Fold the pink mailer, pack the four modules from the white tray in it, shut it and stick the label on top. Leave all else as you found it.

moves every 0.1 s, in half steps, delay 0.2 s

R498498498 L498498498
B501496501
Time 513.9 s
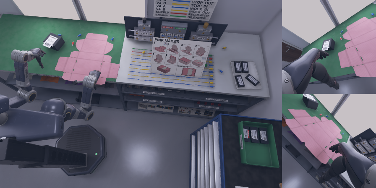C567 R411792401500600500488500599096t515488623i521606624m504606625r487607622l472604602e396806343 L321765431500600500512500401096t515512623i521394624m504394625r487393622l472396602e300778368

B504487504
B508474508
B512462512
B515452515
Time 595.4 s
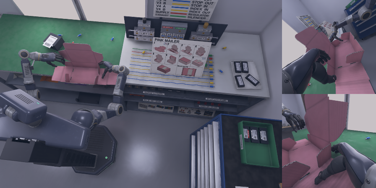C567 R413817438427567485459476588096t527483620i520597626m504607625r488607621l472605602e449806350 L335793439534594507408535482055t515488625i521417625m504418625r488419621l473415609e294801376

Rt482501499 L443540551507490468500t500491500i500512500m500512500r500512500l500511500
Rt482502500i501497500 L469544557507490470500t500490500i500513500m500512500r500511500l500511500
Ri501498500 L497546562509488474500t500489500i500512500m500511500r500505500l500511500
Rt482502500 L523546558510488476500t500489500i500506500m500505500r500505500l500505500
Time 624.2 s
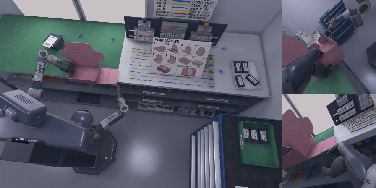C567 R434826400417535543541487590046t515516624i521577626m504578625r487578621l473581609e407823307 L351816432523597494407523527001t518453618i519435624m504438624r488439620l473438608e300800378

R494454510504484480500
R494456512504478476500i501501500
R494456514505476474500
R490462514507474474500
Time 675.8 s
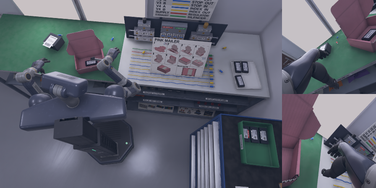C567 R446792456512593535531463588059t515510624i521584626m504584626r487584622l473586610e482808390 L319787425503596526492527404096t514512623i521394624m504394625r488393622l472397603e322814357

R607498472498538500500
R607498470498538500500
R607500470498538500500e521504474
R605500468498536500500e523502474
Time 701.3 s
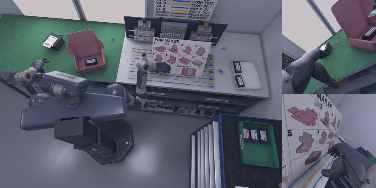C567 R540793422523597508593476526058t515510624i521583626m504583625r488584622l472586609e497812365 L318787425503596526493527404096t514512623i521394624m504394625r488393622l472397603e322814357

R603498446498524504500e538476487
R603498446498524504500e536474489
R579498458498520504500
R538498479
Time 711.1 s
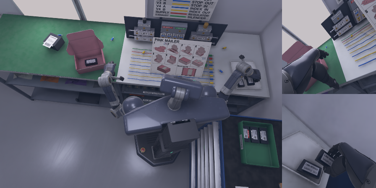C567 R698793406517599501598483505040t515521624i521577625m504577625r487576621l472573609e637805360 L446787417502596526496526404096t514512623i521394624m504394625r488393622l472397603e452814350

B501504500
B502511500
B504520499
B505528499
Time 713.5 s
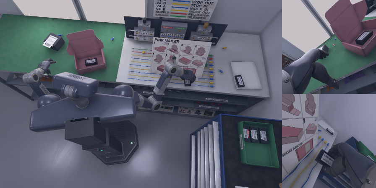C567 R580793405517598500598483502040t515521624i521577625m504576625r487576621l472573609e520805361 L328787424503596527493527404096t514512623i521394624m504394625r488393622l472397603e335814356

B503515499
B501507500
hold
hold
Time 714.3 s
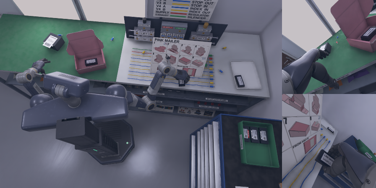C567 R571793406517599500599483502040t515521624i521577625m504576625r487576621l472573609e508805361 L319786424502596526493527404096t514512623i521394624m504394625r488393622l472397603e324814356

R413498542502480494500
R395498550502476492500
R393496550502476494500
R395498550502476494500e474514511
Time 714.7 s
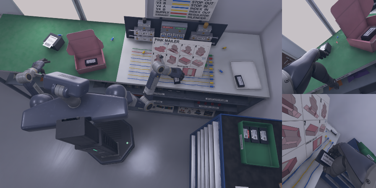C567 R559793412520598503597480511040t515521624i521577625m504577625r487576621l472573609e505808362 L319787424502596526493527404096t514512623i521394624m504394625r488393622l472397603e324814356

R397498550502476494500e478512510
R397498548504476496500e478510516
R397498550502476496500e480508520
R397498550502476494500e482504524
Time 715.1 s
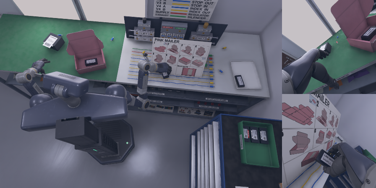C567 R537793424524597508593474528040t515521624i521577625m504576625r487576621l472573609e498812365 L319787424502596526493527404096t514512623i521394624m504394625r488393622l472397603e324814356

R397498550502476494500e485502526
R397500550502476496500e485500530
R399500548502476496500e487496534
R399498546502476494500e487494536
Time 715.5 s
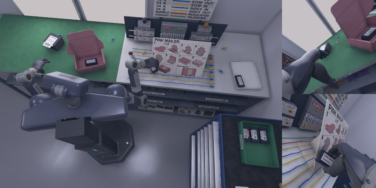C567 R515793435527595514585470543040t515521624i521577625m504576625r487576621l472573609e494813370 L319787424502596526493527404096t514512623i521394624m504394625r488393622l472397603e324814356

R397498544504474494500e485494538
R395498536504468496500e483496532
R393498528502464500500e483496528
R390498524502462500500e481494526
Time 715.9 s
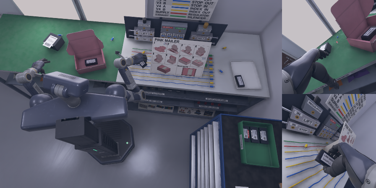C567 R492793446528594521574465558040t515521624i521577625m504576625r487576621l472573609e491812377 L319787424502596526493527404096t514512623i521394624m504394625r488393622l472397603e324814356

R390498524502460500500e481494526
R392498522502460500500e481494528
R392498522502462500500e479492530
R390498520502462500500e479490530
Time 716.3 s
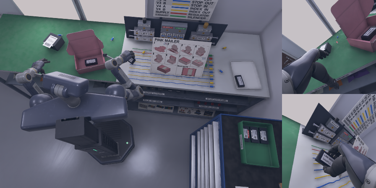C567 R468792452521593529554464576040t515521624i521577625m504576625r487576621l472573609e487811383 L319787424502596526493527404096t514512623i521394624m504394625r488393622l472397603e324814356

R390498514502460500500e479490530
R392498504498460500500e477490530
R394498492494460500500e473486533
R394498482492462502500e469484533
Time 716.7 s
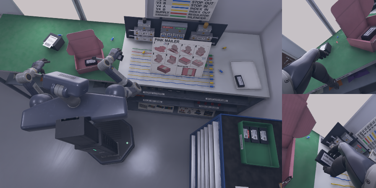C567 R444793457512593535529463588040t515521624i521577625m504576625r487576621l472573609e482808390 L319787424502596526493527404096t514512623i521394624m504394625r488393622l472397603e324814356

R393500474490462502500e465484533
R394500476488460502500e463482533
R394502482486460502500e461480533
R396506502478468498500e449466545
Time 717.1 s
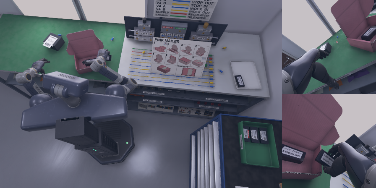C567 R419793453502595530502470595040t515521624i521577625m504576625r487576621l472573609e475805398 L319787424502596526493527404096t514512623i521394624m504394625r488393622l472397603e324814356

R400510518468476497500e437452553
R414522526466482495500
R433534527470484497500
R458544519482492498500
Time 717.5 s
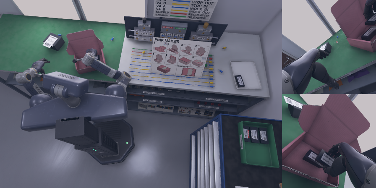C567 R397795454499599511480489597040t515521624i521577625m504576625r487576621l472573609e464797407 L319787424502596526493527404096t514512623i521394624m504394625r488393622l472397603e324814356

R482548508
R496546502
R502536502
R504520500t501526493m501491497r501497500
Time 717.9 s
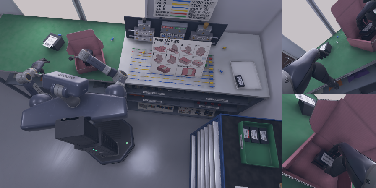C567 R388805457500600500475500597040t515521624i521577625m504576625r487576621l472573609e457795409 L319787424503596526493527404096t514512623i521394624m504394625r488393622l472397603e324814356

hold
hold
hold
hold
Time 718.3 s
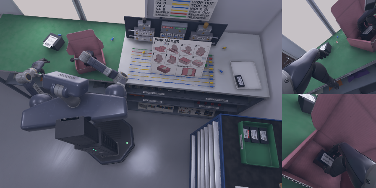C567 R388809457500600500475500597040t515521624i521577625m504576625r488576622l472573609e458798407 L319787424503596526493527404096t514512623i521394624m504394625r488393622l472397603e324814356

hold
R504498500
R506498500
hold
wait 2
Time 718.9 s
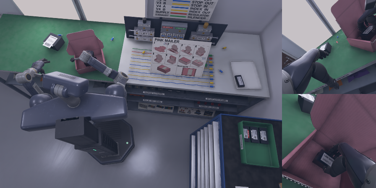C567 R389809457500600500475500597040t515521624i521576625m505576625r488576622l472573609e458798407 L319787424503596526493527404096t514512623i521394624m504394625r488393622l472397603e324814356

Rt501514497i499493499m500496499r500498500
Rt499500500i500499500m500499500r500499500
Rt500499500i500502500m500501500r500502500l500502500
Rt500498500i500503500m500503500r500503500l500503500
Rt500497500i500504500m500504500r500505500l500505500
Rt500490500i500507500m500508500r500507500l500511500
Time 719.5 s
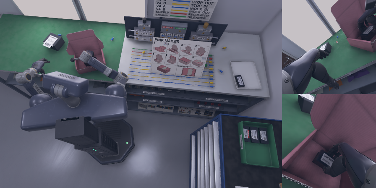C567 R389809457500600500475500597044t515518624i521577625m504577625r488576622l472574609e458798407 L319787424503596526493527404096t514512623i521394624m504394625r488393622l472397603e324814356

R502500498t500491500i500505500m500506500r500505500
Rt500494500i500502500m500502500
Rt500499500
hold
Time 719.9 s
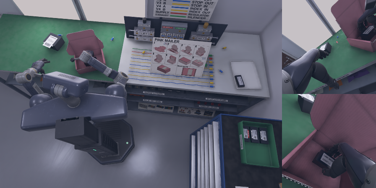C567 R389809457500600500475500597058t515511624i521584625m504584625r488583622l472584609e458798407 L319787424503596526493527404096t514512623i521394624m504394625r488393622l472397603e324814356

R506476496
R514438492
R534422483510504502500e512478518
R559438473524510506500e538506495
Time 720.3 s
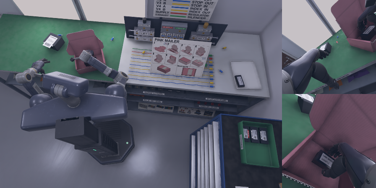C567 R390805457500600500475500597058t515510624i521583625m504583625r488584622l472586609e458798408 L319787424503596526493527404096t514512623i521394624m504394625r488393622l472397603e324814356

R585462470534518505500e557532471
R602480474534524505500
R608490486528528503500
R608496504518534500500
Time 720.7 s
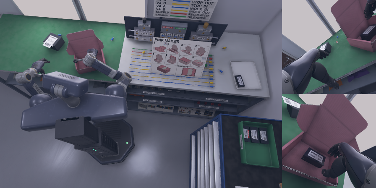C567 R403794452498598519485481597058t515510624i521583625m504583625r488584622l472586609e465798407 L319787424503596526493527404096t514512623i521394624m504394625r488393622l472397603e324814356

R608498518512538498500e541518467
R608500524512540498500e539514469
R610500518510540498500e533514467
R610500508506540500500e527514467
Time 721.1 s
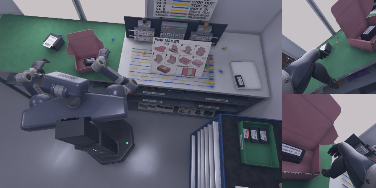C567 R427792454504594533510467594058t515510624i521583625m504583625r488584622l472586609e476806397 L319787424503596526493527404096t514512623i521394624m504394625r488393622l472397603e324814356

R610500498504540500500e525512467
R610500488502540500500e523510470
R610500480498538500500e521510472
R610498476498538500500e519508474
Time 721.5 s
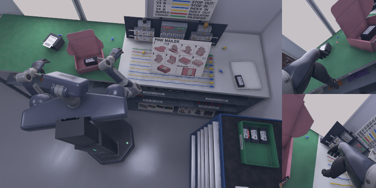C567 R451793456514593534537463585058t515510624i521583625m504583625r488584622l472586609e483809389 L319787424503596526493527404096t514512623i521394624m504394625r488393622l472397603e324814356

R610500474498538500500e519506474
R610500474498538500500e519504474
R610500474498538500500e520502476
R609498470498538500500
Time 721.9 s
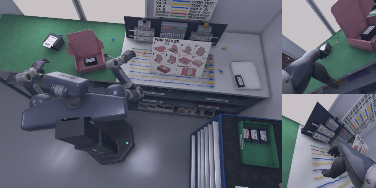C567 R475793450522594528560465572058t515510624i521583625m504583625r488584622l472586609e487811383 L319787424503596526493527404096t514512623i521394624m504394625r488393622l472397603e324814356

R605500464498534502500
R603500458498528504500
R603498452498526504500
R603498450498524504500e519500468
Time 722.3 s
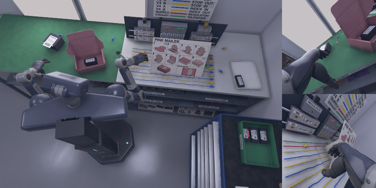C567 R499793443527594520577467554058t515510624i521583625m504583625r488584622l472586609e491812377 L319787424503596526493527404096t514512623i521394624m504394625r488393622l472397603e324814356

R603498450498524506500e521498470
R603498448498524506500e519496474
R601500448498524506500e518496476
R601498448498524504500e520494480
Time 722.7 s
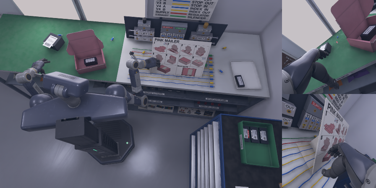C567 R521793432525596513587472539058t515510624i521583625m504583625r488584622l472586609e495813369 L319787424503596526493527404096t514512623i521394624m504394625r488393622l472397603e324814356

R601498448498522504500e524490484
R601498448498522506500e526488485
R603498448498524506500e528484489
R603498448498524504500e530480489
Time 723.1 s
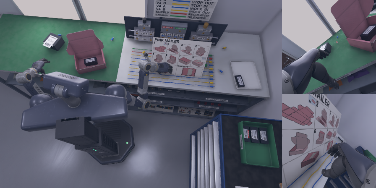C567 R543793421522597507594476524058t515510624i521583625m504583625r488584622l472586609e499811364 L319787424503596526493527404096t514512623i521394624m504394625r488393622l472397603e324814356

R601500448498524504500e532478489
R601498448498524504500
R577498458498518504500
R536498479
